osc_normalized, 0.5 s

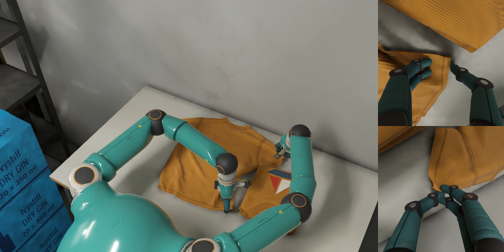R 744 -149 46, 32 32 -89, 14 92 37, 0, tips 0 -2 144, 12 6 147, -12 -3 145. L 424 -87 21, 3 2 -100, -82 -57 -4, 36, tips 0 27 145, 12 -26 147, -12 -26 147. Camera -362 -589 1327, 55 46 -70, 60 -80 -5

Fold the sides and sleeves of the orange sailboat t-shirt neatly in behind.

[0.000, 0.000, 0.000, 0.000, 0.000, 0.000, 1.00, 0.000, 0.000, 0.000, 0.000, 0.000, 0.000, 0.000, 0.000, 0.000, 0.002, 0.001, -0.038, -0.009, 0.016, -0.001, 0.53, 0.000, -0.027, -0.001, 0.000, 0.034, -0.001, 0.000, 0.034, 0.000]
